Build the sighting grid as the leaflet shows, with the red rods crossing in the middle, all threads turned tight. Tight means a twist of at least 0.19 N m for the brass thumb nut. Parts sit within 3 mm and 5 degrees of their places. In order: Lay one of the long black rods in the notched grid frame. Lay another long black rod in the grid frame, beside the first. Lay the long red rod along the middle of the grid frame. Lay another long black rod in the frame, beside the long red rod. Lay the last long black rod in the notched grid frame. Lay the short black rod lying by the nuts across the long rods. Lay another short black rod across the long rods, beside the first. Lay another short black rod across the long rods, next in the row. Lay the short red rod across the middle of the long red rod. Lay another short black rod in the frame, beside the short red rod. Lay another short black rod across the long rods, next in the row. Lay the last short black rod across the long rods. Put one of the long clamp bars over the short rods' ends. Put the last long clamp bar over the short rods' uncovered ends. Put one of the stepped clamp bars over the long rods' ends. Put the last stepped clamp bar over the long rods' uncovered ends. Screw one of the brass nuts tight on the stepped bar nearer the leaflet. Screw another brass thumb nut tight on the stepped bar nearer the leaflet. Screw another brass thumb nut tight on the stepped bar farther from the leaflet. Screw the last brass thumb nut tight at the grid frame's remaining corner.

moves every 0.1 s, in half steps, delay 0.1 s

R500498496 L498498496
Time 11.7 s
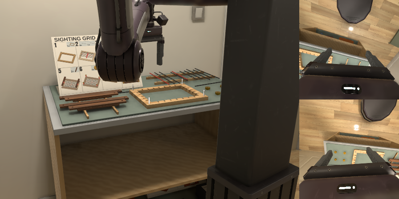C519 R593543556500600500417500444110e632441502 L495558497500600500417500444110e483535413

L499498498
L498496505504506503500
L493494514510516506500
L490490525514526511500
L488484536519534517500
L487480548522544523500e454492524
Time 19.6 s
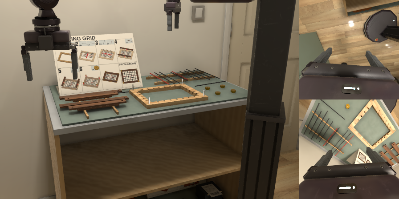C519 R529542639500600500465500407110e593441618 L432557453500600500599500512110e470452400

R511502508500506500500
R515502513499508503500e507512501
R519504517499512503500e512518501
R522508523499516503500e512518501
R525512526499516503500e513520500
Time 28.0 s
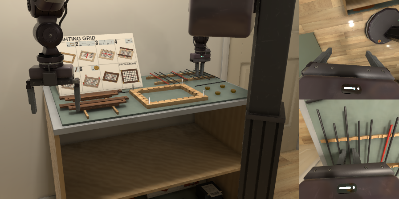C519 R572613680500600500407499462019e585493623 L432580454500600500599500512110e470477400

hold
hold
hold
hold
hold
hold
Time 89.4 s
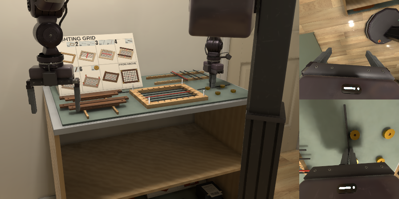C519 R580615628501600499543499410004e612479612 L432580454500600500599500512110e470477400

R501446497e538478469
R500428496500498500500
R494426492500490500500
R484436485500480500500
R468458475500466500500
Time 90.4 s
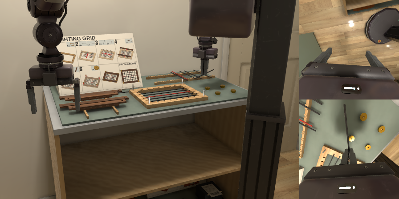C519 R565595616501600500586499449004e618472606 L432580454500600500599500512110e470477400

R437498446498424501500e456530534
R438500448500426500500
R442500452500434500500
R449502458500442500500
R461514465500452500500
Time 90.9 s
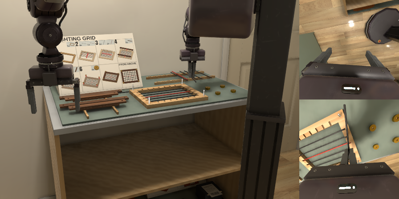C519 R548595602501600500599499515004e607479615 L432580454500600500599500512110e470477400

R472526473501464502500
R484528485501480502500
R495524494
R501514497500498500500
R502506499
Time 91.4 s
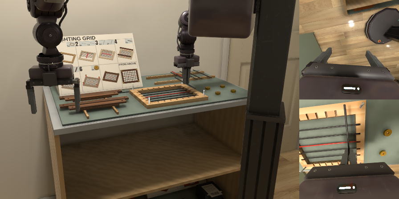C519 R542601598500600500593500537004e598486619 L432580454500600500599500512110e470477400

hold
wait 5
R503500501
hold
hold
hold
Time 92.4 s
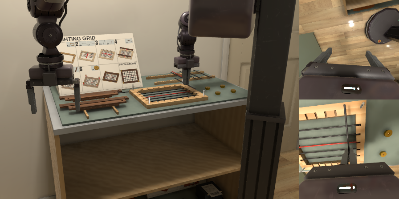C519 R542602598500600500593500537004e597486619 L432580454500600500599500512110e470477400

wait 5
R501508497498500501500
R503518496497500499500
R503528496495500498500
R501530497
R502526499
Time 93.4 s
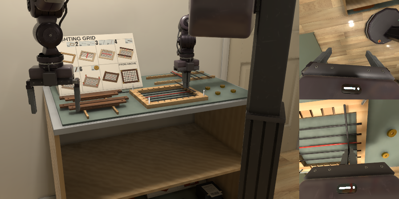C519 R543607598501600497593500537004e595488620 L432580454500600500599500512110e470477400

R502518499498500501500
R502512499
R499508503
R501508502504500500500
R502508499507500501515
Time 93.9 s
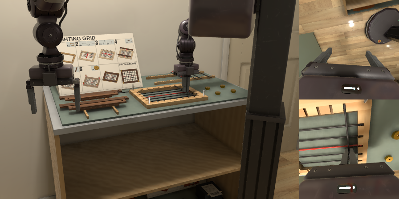C519 R542611598501600497593500537004e593490621 L432580454500600500599500512110e470477400

hold
R501500497501500502500
hold
hold
hold
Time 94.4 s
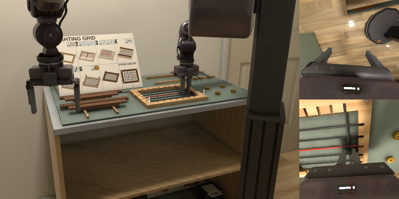C519 R542612598500600500593500537019e592491621 L432580454500600500599500512110e470477400

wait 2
R502488499
R503472501
R504450503
R505436506
R512444525
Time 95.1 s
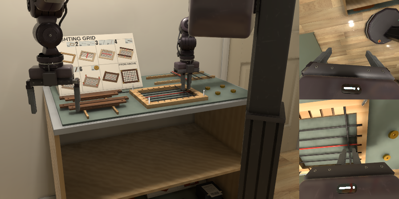C519 R542606598500600500593500537019e596488620 L432581454500600500599500512110e470477400

R522462547
R531480571
R537494589e530484484
R540500594e524490486
R540500594e515492491
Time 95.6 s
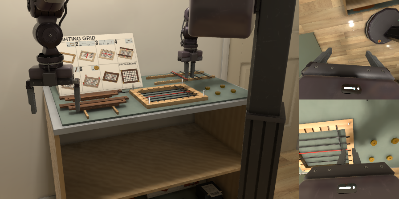C519 R549597614500600500593500537019e606480615 L432580453500600500599500512110e470477400

R542498593e508492494
R542498593e505498497
R542498593
R540498594
R541500591
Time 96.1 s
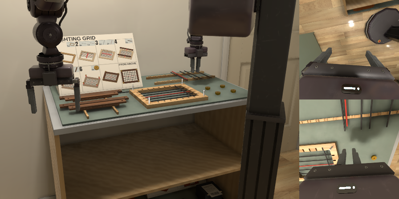C519 R559597640500600499593500537019e609478613 L432580454500600500599500512110e470476400

R539498592
R539498592
R541498591
R541498591
R538500590
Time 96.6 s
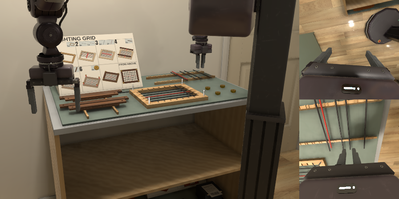C519 R570597666500600499593500538019e603481617 L432580454500600500599500512110e470476400

R533506575
R526512556
R515516533
R508518512
R504512500
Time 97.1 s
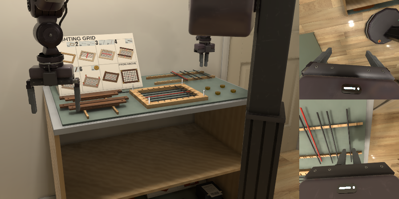C519 R578600684500600499593501538019e591490621 L432580454500600500599500512110e470476400

R504504498
hold
hold
hold
hold
hold
